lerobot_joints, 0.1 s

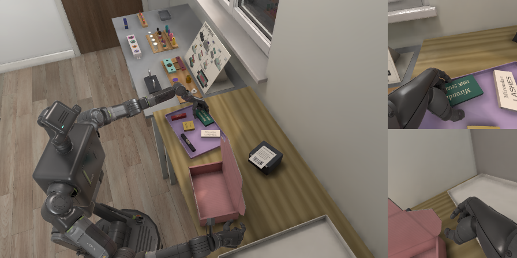R joints 58 29 -36 63 71 -45 42, 703 -173 1085, 22 81 -55, 97 -26 0, 14, tips 15 26 124, 15 67 125, 7 43 74, -10 40 66, -22 39 59. L joints 27 51 4 56 63 -60 12, 516 598 923, 20 -43 -88, -82 -56 8, 51, tips 15 -2 124, 15 -93 125, 6 -43 74, -10 -41 66, -21 -39 60. Torso joints 374. Base. Camera 590 -699 2304, -6 65 -76, 100 7 -2
{"right_j1.pos": 57.7, "right_j2.pos": 28.8, "right_j3.pos": -35.5, "right_j4.pos": 63.2, "right_j5.pos": 70.8, "right_j6.pos": -45.1, "right_j7.pos": 42.4, "right_grip.pos": 15, "right_thumb_x.pos": 15.3, "right_thumb_y.pos": 26.4, "right_thumb_z.pos": 124.4, "right_index_x.pos": 15.1, "right_index_y.pos": 67.2, "right_index_z.pos": 125.1, "right_middle_x.pos": 6.5, "right_middle_y.pos": 43.4, "right_middle_z.pos": 74.1, "right_ring_x.pos": -9.8, "right_ring_y.pos": 40.0, "right_ring_z.pos": 66.0, "right_little_x.pos": -21.5, "right_little_y.pos": 39.0, "right_little_z.pos": 59.4, "left_j1.pos": 26.7, "left_j2.pos": 50.9, "left_j3.pos": 4.5, "left_j4.pos": 56.5, "left_j5.pos": 62.7, "left_j6.pos": -60.3, "left_j7.pos": 12.1, "left_grip.pos": 53, "left_thumb_x.pos": 15.4, "left_thumb_y.pos": -1.9, "left_thumb_z.pos": 124.3, "left_index_x.pos": 14.8, "left_index_y.pos": -92.8, "left_index_z.pos": 125.0, "left_middle_x.pos": 5.9, "left_middle_y.pos": -43.4, "left_middle_z.pos": 73.9, "left_ring_x.pos": -9.7, "left_ring_y.pos": -40.7, "left_ring_z.pos": 65.6, "left_little_x.pos": -21.3, "left_little_y.pos": -39.1, "left_little_z.pos": 59.9, "t1.pos": 374.4, "forward.pos": 0.0, "left.pos": 0.0, "turn_left.pos": 0.0}

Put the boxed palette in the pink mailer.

{"right_j1.pos": 57.7, "right_j2.pos": 28.8, "right_j3.pos": -35.5, "right_j4.pos": 63.1, "right_j5.pos": 70.9, "right_j6.pos": -45.1, "right_j7.pos": 42.3, "right_grip.pos": 15, "right_thumb_x.pos": 14.5, "right_thumb_y.pos": 26.1, "right_thumb_z.pos": 124.1, "right_index_x.pos": 14.9, "right_index_y.pos": 67.6, "right_index_z.pos": 125.1, "right_middle_x.pos": 6.6, "right_middle_y.pos": 43.4, "right_middle_z.pos": 74.1, "right_ring_x.pos": -9.8, "right_ring_y.pos": 40.2, "right_ring_z.pos": 65.9, "right_little_x.pos": -21.3, "right_little_y.pos": 39.1, "right_little_z.pos": 59.5, "left_j1.pos": 23.3, "left_j2.pos": 51.4, "left_j3.pos": 5.8, "left_j4.pos": 60.2, "left_j5.pos": 62.9, "left_j6.pos": -60.5, "left_j7.pos": 14.3, "left_grip.pos": 53, "left_thumb_x.pos": 15.3, "left_thumb_y.pos": -1.7, "left_thumb_z.pos": 124.3, "left_index_x.pos": 14.6, "left_index_y.pos": -91.6, "left_index_z.pos": 125.1, "left_middle_x.pos": 5.8, "left_middle_y.pos": -43.4, "left_middle_z.pos": 74.6, "left_ring_x.pos": -9.7, "left_ring_y.pos": -40.8, "left_ring_z.pos": 65.5, "left_little_x.pos": -21.1, "left_little_y.pos": -39.1, "left_little_z.pos": 60.1, "t1.pos": 374.4, "forward.pos": 0.0, "left.pos": 0.0, "turn_left.pos": 0.0}
